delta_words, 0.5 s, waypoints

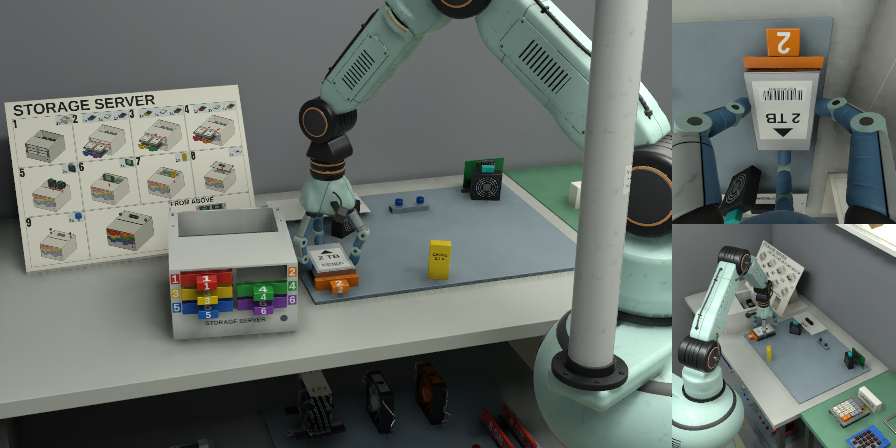R 0 724 1415, 1 100 0, -97 1 26, 76, tips 0 -48 146, 39 22 146, -39 23 146. Base. Camera 763, 1 43 90, 100 -2 0

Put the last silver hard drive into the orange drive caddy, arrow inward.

R down 11 tipaway 0 close 15t500512498i485491497m515492497 B500500500
